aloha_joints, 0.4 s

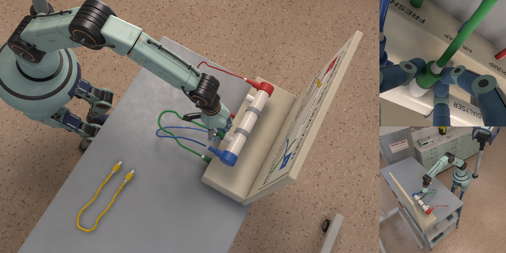R joints 14 32 72 0 45 -86, 648 -176 177, 36 -13 -92, 31 95 -2, 10, tips 0 -29 145, 4 1 145, -5 1 147. Torso joints 256. Base. Camera 518 -580 1393, 2 31 -95, 98 16 7
[0.251, 0.562, 1.262, -0.008, 0.779, -1.498, 0.07, 0.000, -0.029, 0.145, 0.004, 0.001, 0.145, -0.005, 0.001, 0.147, 0.256, 0.000, 0.000, 0.000]

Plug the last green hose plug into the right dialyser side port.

[0.252, 0.563, 1.257, -0.006, 0.780, -1.506, 0.14, 0.000, -0.042, 0.146, 0.004, 0.002, 0.144, -0.007, 0.004, 0.147, 0.256, 0.000, 0.000, 0.000]
